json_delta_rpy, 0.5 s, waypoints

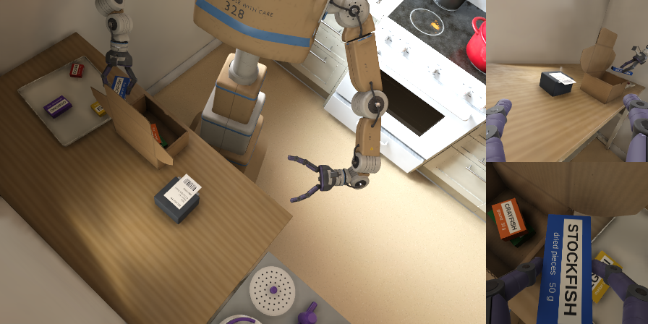R 325 -395 141, 56 14 -82, 24 -97 0, 49, tips 0 -33 146, 0 33 146. L 440 315 185, 38 -92 -7, -88 -39 28, 126, tips 0 75 146, 0 -74 147. Base. Camera 1005 125 1286, -45 1 -89, -31 94 16

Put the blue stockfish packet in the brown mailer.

{"right": {"position": {"x": 67.7, "y": 137.8, "z": 0.7}, "rotation": {"roll": 0.3, "pitch": -0.2, "yaw": 34.7}, "grip": 0.27, "thumb": {"thumb_x": 0.0, "thumb_y": 9.1, "thumb_z": -1.8}, "index": {"index_x": 0.0, "index_y": -12.7, "index_z": -2.8}}, "left": {"position": {"x": 0.3, "y": 0.1, "z": -0.1}}, "base": {"forward": 0.1, "left": -0.1, "turn_left": 0.0}}
